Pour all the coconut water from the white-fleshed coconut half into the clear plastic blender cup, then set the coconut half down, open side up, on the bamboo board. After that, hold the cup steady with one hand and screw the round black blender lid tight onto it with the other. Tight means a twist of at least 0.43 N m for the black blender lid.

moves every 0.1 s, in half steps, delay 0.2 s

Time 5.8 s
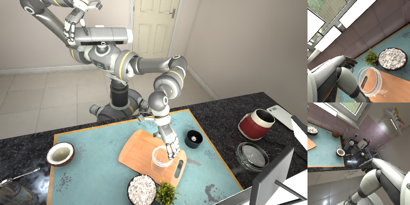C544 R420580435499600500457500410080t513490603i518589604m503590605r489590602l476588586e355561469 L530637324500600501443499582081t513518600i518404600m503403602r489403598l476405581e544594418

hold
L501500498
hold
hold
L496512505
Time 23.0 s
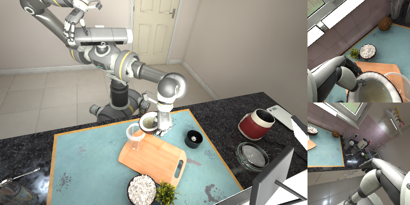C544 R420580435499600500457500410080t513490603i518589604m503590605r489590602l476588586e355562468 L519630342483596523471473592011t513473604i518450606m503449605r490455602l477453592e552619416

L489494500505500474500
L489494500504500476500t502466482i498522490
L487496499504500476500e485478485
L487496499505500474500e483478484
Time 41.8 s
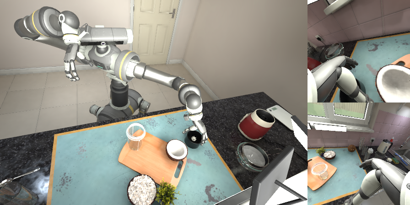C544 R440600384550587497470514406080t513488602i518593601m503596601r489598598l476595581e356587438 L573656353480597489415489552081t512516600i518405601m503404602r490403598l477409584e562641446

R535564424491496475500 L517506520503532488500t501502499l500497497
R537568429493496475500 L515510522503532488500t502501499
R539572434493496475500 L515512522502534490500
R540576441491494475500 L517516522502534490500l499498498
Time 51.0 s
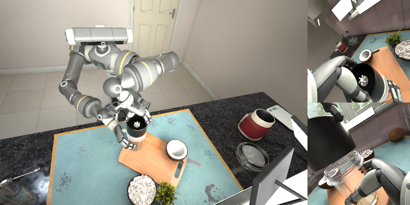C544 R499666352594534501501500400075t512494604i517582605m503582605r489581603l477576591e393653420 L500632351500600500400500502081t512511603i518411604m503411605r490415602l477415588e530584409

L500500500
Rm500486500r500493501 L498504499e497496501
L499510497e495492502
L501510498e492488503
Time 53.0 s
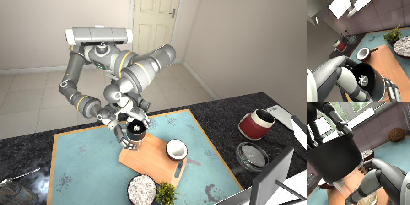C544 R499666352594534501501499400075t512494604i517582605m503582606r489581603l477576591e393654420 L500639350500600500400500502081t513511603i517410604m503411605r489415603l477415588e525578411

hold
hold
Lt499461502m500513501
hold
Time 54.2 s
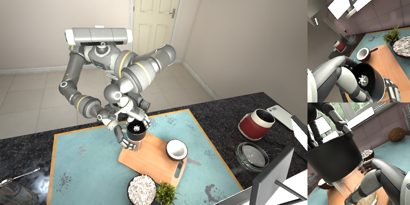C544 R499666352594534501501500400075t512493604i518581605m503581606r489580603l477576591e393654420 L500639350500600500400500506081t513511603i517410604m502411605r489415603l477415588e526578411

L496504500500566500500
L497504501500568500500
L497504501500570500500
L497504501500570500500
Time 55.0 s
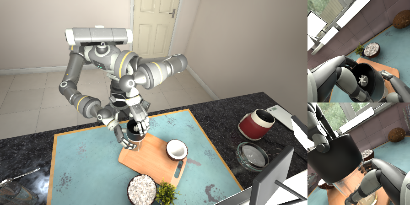C544 R499666352594534501501500400075t512493604i518581605m503581606r489580603l477576591e393654420 L499639351500600500449500586081t512511603i517410604m503411605r489415603l477415588e549598424

L498504504500568500500e528542531
L497504503500570500500
L497504501500568500500
L501504503500568500500
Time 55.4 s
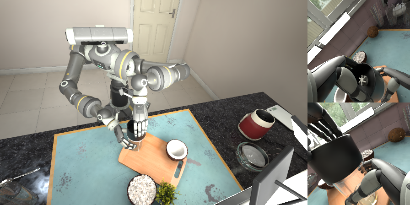C544 R499666352594534501501500400075t512493604i518581605m503581606r489580603l477576591e394653420 L499639352500600501497500600081t512511603i517410604m503411605r489415603l477415588e556608430

L501504503500568500500
L501504503500568500500
L502504501500568500500
L502504501500566500500
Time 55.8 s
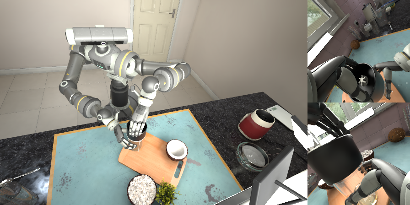C544 R499666352594534501501500400075t511493604i518581605m503581606r489580603l477576591e394653420 L499639352501600500545500589081t512511603i517411604m503411605r489415603l477415588e557610433

L500504500502556501500
L500504500502542501500t498471504i500515504m500510501r501506501
L500504500500524500500t499490503i500505502m500503501r501502500
Rt502536501m499487499r501494500 Lt500499500i500499500m500499500r500499500
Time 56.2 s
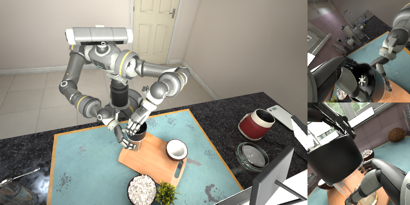C544 R499666352594534501501500400075t512493604i518581605m503581606r489580603l477576591e394653420 L499639352501600500577500564081t512511603i517411604m503411605r489415603l477415588e557615430

Lt500499500l500499500
Lt500499500i500498499m500498499r500498500
Lt500499500i500498498r500498500l500499499
Lt500500499i500497497m500496498r500497500l500497498
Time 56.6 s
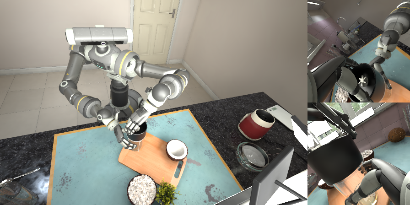C544 R499666352594534501501500400075t512493604i518581605m503581605r490580602l477576591e394653420 L499639352500600500583500556081t512515601i517409603m503410605r489414603l477415587e557616428

Lt500503498i500493495m500494497r500493498l500493496
Lt500503497r500492496l500492495
Lt500504497i501497498m501497498r500493496l499494496
Lt500501500i501501501l499497498
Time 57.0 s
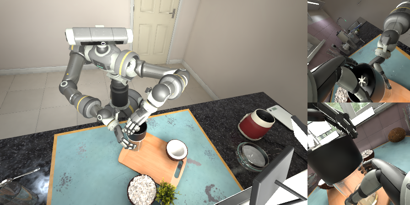C544 R499666352594534501501499400075t512493604i518581605m503581605r490580602l477576591e394653420 L499639352501600500583500556081t512517599i517407602m503407604r489410602l478415587e557616428

Lt501499501
Lt503498501
Lt502499501l499497498
L500500500500498500500t500499500
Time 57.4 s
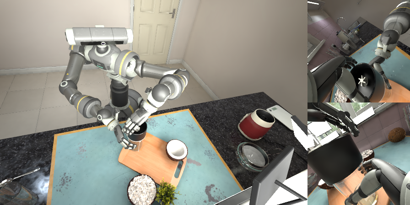C544 R499666352594534501501499400075t512493604i518581605m503581605r490580602l477576591e394653420 L499640352501600500583500556081t512519599i518404600m503404602r489404598l477410584e557616428

L500498500500480500500l500497498
L500498500500458500500
L498498499500434500500t499500500
L496500498500416500500
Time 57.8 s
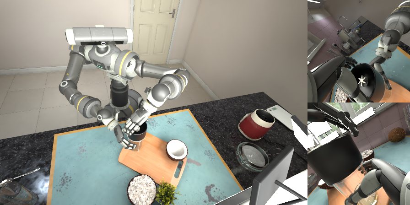C544 R499666352594534501501499400075t512493604i518581605m503581605r490580602l477576591e394653420 L499639352501600500577500564081t513517600i518405600m504404602r489403598l476406582e557614431

L497502497500406500500e494470504
L499500497500406500500
L500500496499416502500
L500500496499426502500
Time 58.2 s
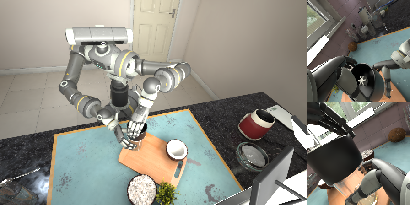C544 R499666352594534501501499400075t512493604i518581605m503581605r490580602l477576591e394653420 L499639352501600501524499597081t513517600i518405600m504404602r489403598l477406581e556607432

L502500496500428500500
L501500498500428500500e469456465
L501500498500428500500
L501500498500422500500
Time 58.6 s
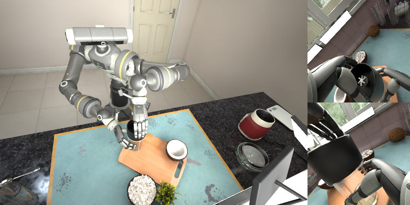C544 R499666352594534501501500400075t512493604i518581605m503581605r490580602l477576591e394653420 L499639351500600501468499595081t513517600i518405600m504404602r489403598l477406581e551603424

L502502496500412500500
Ri499472499m501487500r500493500 L502500496500406500500
L503500499500404500500
L503500499500416500500
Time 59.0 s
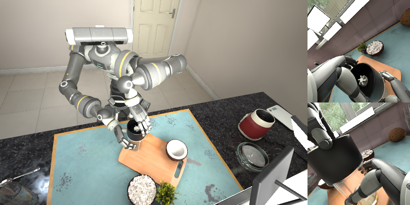C544 R499666352594534501501499400075t512493604i518581605m503581605r490580602l477576591e394653420 L499639351500600501425500566081t513517600i518405600m504404602r489403598l477406581e542589419

L503500499500434500500
L502500501498458499500
L502500501
hold
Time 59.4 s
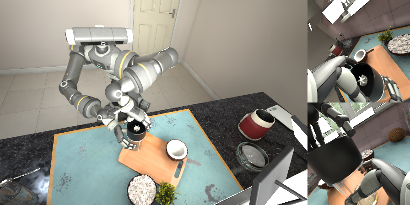C544 R499666352594534501501499400075t512493604i517580605m503581606r489580602l477576591e394653420 L500639350500600501400500510081t513517600i518405600m504404602r489403598l477406581e528581411

Li500499500r500499500l500502501
Lt500496502i500503502m500504502r500503502l500508505
Lt500493504i500507504m500507504r500507504l500510506
Lt500490504i500510504m500510503r500510504l500509506
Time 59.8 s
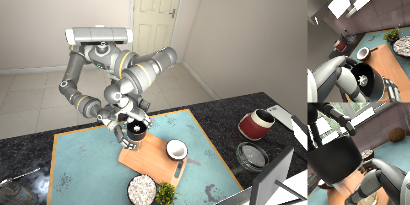C544 R499666352594534501501499400075t512493604i517580605m503581606r489580602l477576591e394653420 L500639351500600500400500502081t513517600i518404600m504404602r489403598l477408582e527580410

Lt500489503i500511503m500511502r500511502
Lt500498501i500501500m499500500r500505501l500499500
Lt500482504i499506502m500503501l500498499
Lt500466504i499513504m500507501r501504501
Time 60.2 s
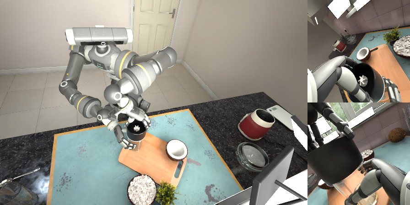C544 R499666352594534501501499400075t512493604i517580605m503581606r489580602l477576591e394653420 L500639351500600500400500503081t513512602i518411604m504411605r489413602l477417588e527580410

Lt501457501i499521504m501512501r501506501
L500502500500498500500
Lt500457500i499526504m501517501l500502501
Lr501507501
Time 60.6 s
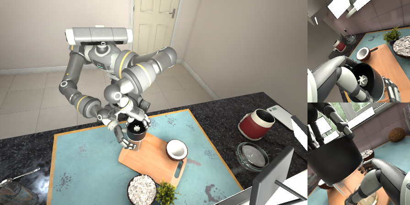C544 R499666352594534501501499400075t512493604i517580605m503581606r489580602l477576591e394653420 L500639351500600500400500503081t513509604i518410604m503409605r489412602l477415587e527580410

Ll500502501
Li498524504m501516501
L500502500500510500500
L500502500500526500500
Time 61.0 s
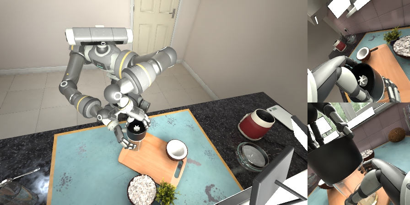C544 R499666352594534501501499400075t512493604i517580605m503581606r489580602l477576591e394653420 L500639351500600500400500502081t513509603i519411604m503410605r489413602l477417588e527580410

L500502500502544501500
L497504501503560499500
L497504501500570500500
L497502501500572500500
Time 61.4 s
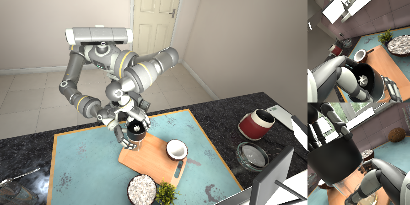C544 R499666352594534501501499400075t512493604i517580605m503581606r489580602l477576591e394653420 L500639351499600500402499520081t514509603i518411604m503410605r489413602l477417589e530581412

L499504502500572500500
L497504501500574500500t498456501m501515501r501507501
L499504502500574500500e557572531
L501504503500574500500
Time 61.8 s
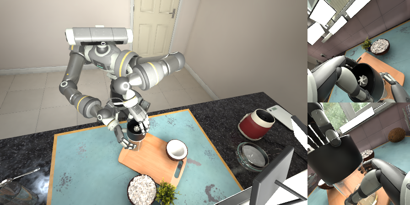C544 R499666352594534501501499400075t512493604i517580605m503581606r489580602l477576591e394653420 L499639351499600501425499566081t514510603i518411604m503410605r489413602l477417589e542590419

L499504502501572498500e544580525
L497504501499570497500e529550530
L497504501498562499500
L499504502500550500500t497455501i499522504r501507501
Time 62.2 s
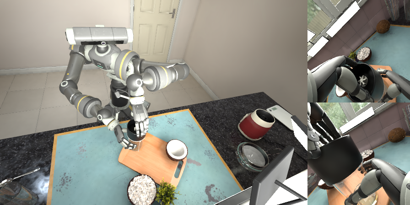C544 R499666352594534501501499400075t512493604i517580605m503581606r489580602l477576591e394653421 L499639351499600501469499595081t513510603i518412604m503411605r489413602l477417589e553606424

L502504501500538500500
L500502500498532499500
L502502501498530499500
L503504499500530500500
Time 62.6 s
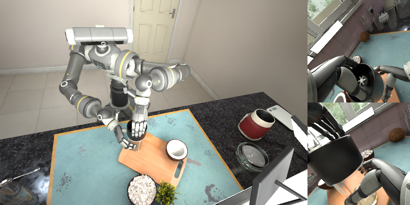C544 R499666352594534501501499400075t512493604i517580605m503581606r489580602l477576591e394653420 L498639352500600501510499600081t513510603i518412604m503411605r489414602l477417589e556609431

L501504498500530500500
L500504500500530500500
Rt502537501i500473499m500488499 L500504500498532499500
L502504501498532499500
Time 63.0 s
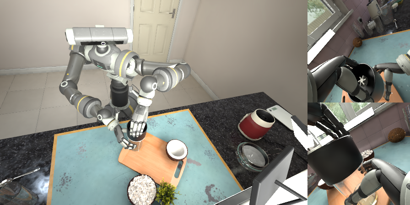C544 R499666352594534500501499400075t512493604i517580605m503581606r489580602l477576591e394654421 L499639352500600501529499596081t513511603i518412604m503411605r489414602l477417589e557609432

L500504500500532500500t494455501i500522504m503514501
L500504500500532500500
L500504500500528500500t491456501
L499504502500520500500
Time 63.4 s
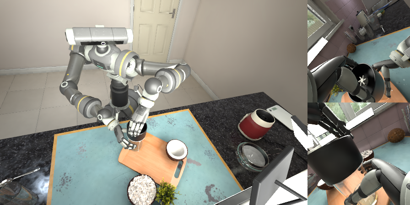C544 R499666351594534500500499400075t513493604i518580605m503581606r489580602l477576591e394655421 L499639352500600500551499586081t516510603i517411604m502411605r488415602l477417589e558611433

L499504502500516500500t489456500
L499504502500516500500
L499504502500514500500
L499504502500514500500t487456499m504514500r503507501
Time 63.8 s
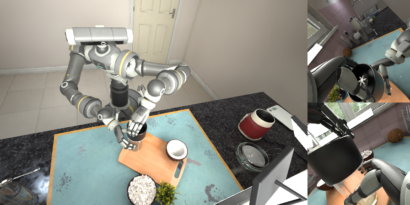C544 R499666351594534499499499400075t513493604i518580605m503581606r489579602l477576591e394655421 L499639352500600500560499580081t516510603i517411604m502411605r488415602l477417589e558612432

L499504502500516500500
Rt500537501r501493501 L499504502500516500500
L499504502500516500500t486456499i501522504m504515501
L499504502500516500500
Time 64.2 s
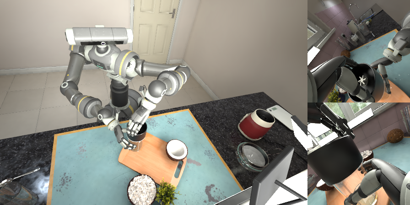C544 R499666351594534498499499400075t513493604i517580605m503581605r489579602l477576591e394655421 L499639352500600500565499576081t515510604i517411604m502411605r488414602l477417589e558613432

L500504500500516500500
L499504502500516500500t485456499
R502500501500500500500 L500500500500496500500
hold
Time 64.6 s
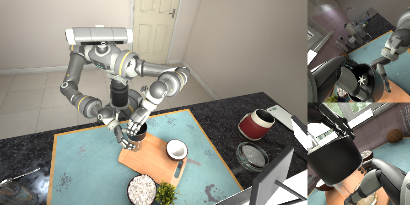C544 R499666351594534498498499400075t513493604i517580605m503580605r489579602l477576591e394655421 L499639352500600500571499570081t514510603i517411604m503411605r488414602l477417589e558614431

Lt493456500i500520504m503515501r502509502
Rt498537501m500490500 Lt497456501
Lt499456501
Rt499518503i500487501m500495500r500497500
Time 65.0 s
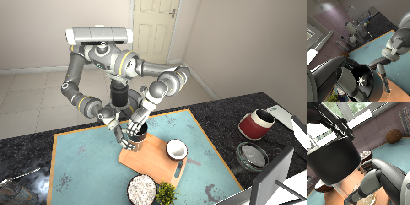C544 R499666351594534497497499400074t513493604i517580605m503580605r489578603l477576591e395656421 L499639352500600501568499573081t506510602i519412605m505411605r490412602l477417589e558613431

Rt501500500i500499500m500499500r500499500 Lt500456502i498519504m501514501r501509502
Rt500499500i500501500m500501500r500501500l500501500 Lt500456502r500508502
Lt502456502
Rt500500499i500500501m500501500r500501500l500502499
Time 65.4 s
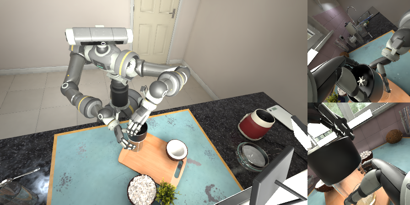C544 R499666351594534497497499400076t513492604i517581605m503580605r489578602l477576591e395656421 L499639352500600500568499573081t507511603i519412605m505411605r490413602l477417589e558613431

Rt500499499i500500501r500501500 Lt504455502r500507501
Rt500495497i500504500m500505500r500504500l500505498
Rt499490495i500511496m501513497r501511499l499511495 Lt505455502i497519504m500513501
Rt501488494i501516493m501515495r501517495l499515492
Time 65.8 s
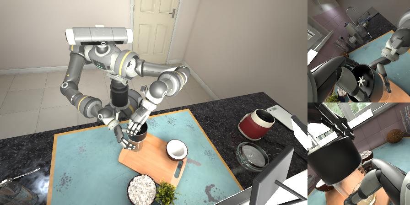C544 R499666351594534498498499400079t513491603i517583605m503582605r489580602l477576591e394656421 L499639352500600500569500572081t508511603i519412605m505411605r490413603l477417589e558613431

Rt498492496m501510496l500511493
Rt500496498i501508496m500504498r500507497 Lt504455502
Rt499500501i500503498l500504497
R490500498t501502501 L500498500
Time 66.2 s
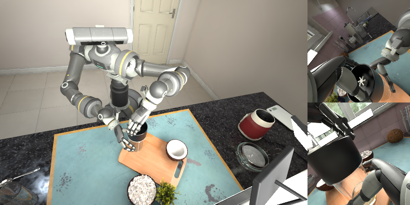C544 R499666351594534498498499400080t513479598i518596601m504597601r490596599l477589585e394656421 L499639352500600500569499572081t510511603i518412605m504411605r489413603l477417589e558614431

R473498497t502502501 L500494500
R452494499t500502501 L504488495t503455501
R435490499l499503498 L514484488500496500500
R423484498 L528486481500492500500
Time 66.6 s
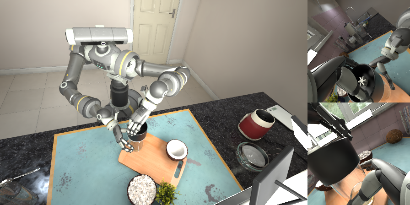C544 R495666351594534498498499400080t514481599i518596601m503597601r490598598l477590584e389656421 L499639352500600501569499572081t512511603i518412605m503411605r489414603l477417589e557614431

R414476498l499503498 L540490472498490499500
R418470498l500503498 L550494465498490499500
R429466498 L553498462500488500500
R444468498l500501499 L556500461500488500500t499456501m502514500r500507501
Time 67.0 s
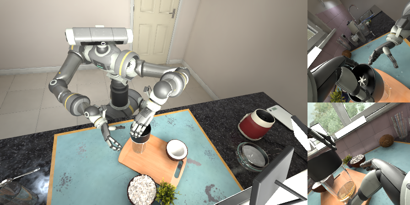C544 R481662351594534498498499400080t513482600i518595601m503597601r490598598l476593582e377653422 L505637348500600501566499575081t514510604i518411604m503411605r489414603l477417589e557614430

R459472500 L556498461498488499500
R476482501 L552498464498488499500
R489494500l499502499 L547498466500488500500
L539502471500490500500
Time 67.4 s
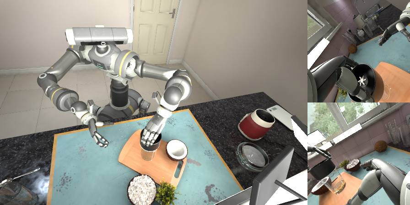C544 R467655351594534498498499400080t513482600i518596601m503597601r490598598l477593582e364645423 L518636338500600500558500581081t514510603i518411604m503411605r489414603l477417589e556618426

Ri500503498 L526510481498494499500t498456501r501507501
L514510493
L504508500
hold
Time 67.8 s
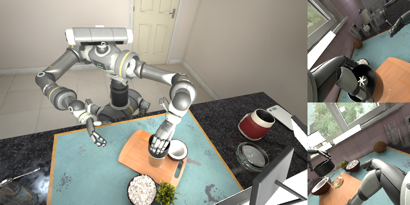C544 R467655350594534498498499400080t513482600i517596601m503597601r490598598l476595580e364644423 L525638333500600500553500585081t513510603i518412604m503411605r489414603l477417589e555620423

L498502499
hold
L500502500
hold
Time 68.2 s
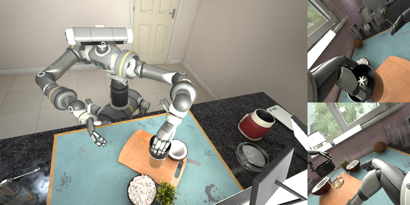C544 R467655351594534498498499400080t513482600i517595601m503597601r490598598l476595580e364644423 L525639333500600499553501585081t513510603i518411604m503411605r489414603l477417589e555619424

hold
Lt498456501i498519504
hold
hold
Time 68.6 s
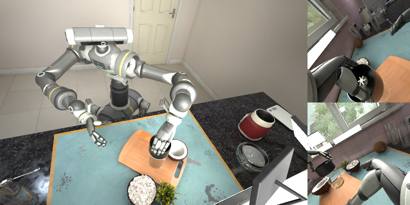C544 R467655351594534498498499400080t513482600i517595601m503597601r490598598l476595580e364644423 L525639333500600499553501585081t513510603i518411604m503411605r489414603l477417589e555619424

hold
hold
Lt500456501r501509502
hold
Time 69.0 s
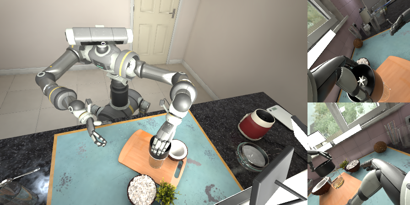C544 R467655351594534498498499400080t513482600i517596601m503597601r490598598l476595580e364644423 L525639333500600499553500585081t511510603i518411604m503411605r489413602l477417589e555619424

hold
hold
hold
hold
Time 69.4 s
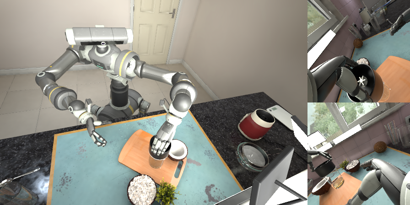C544 R467655351594534498498499400080t513482600i517596601m503597601r490598598l476595580e364644423 L525639333500600499553501585081t511510603i518411604m503411605r489413603l477417589e555619424

hold
hold
hold
Lt501456501r501508502
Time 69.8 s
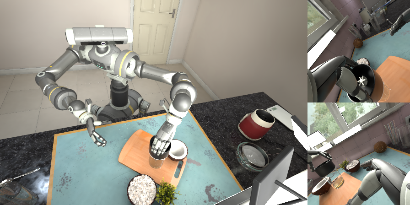C544 R467655351594534498498499400080t513482600i517596601m503597601r490598598l476595580e364644423 L525639333500600499553501585081t511510603i518411604m503411605r489413603l477417589e555619424

hold
hold
hold
hold
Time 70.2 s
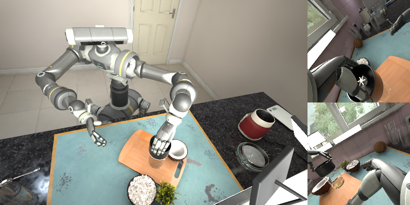C544 R467655351594534498498499400080t513482600i517596601m503597601r490598598l476595580e364644423 L525639333500600499553501585081t511510603i518411604m503411605r489413603l477417589e555619424

hold
hold
Lt502456501r501507502
Ri500502498
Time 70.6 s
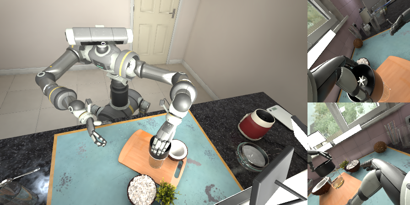C544 R467655351594534498498499400080t513482600i517596601m503597601r490598598l476595580e364644423 L525639333500600499553501585081t511510603i518411604m503411605r489413603l477417589e555619424

hold
hold
hold
hold
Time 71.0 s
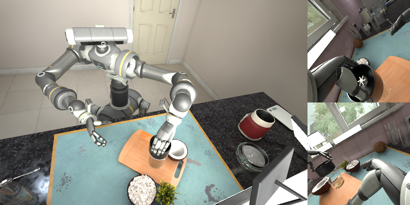C544 R467655351594534498498499400080t513482600i517596601m503597601r490598598l476595580e364644423 L525639333500600499553501585081t512510603i518411604m503411605r489413603l477417589e555619424

hold
hold
hold
hold
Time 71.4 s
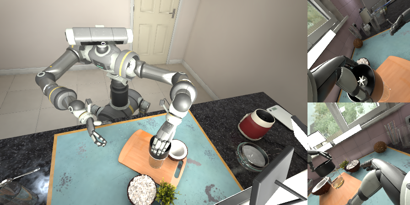C544 R467655351594534498498499400080t513482600i517595601m503597601r490598598l476595580e364644423 L525639333500600499553501585081t512510603i518411604m503411605r489413603l477417589e555619424

L500498500t503456501i498518504m502515501
hold
hold
hold
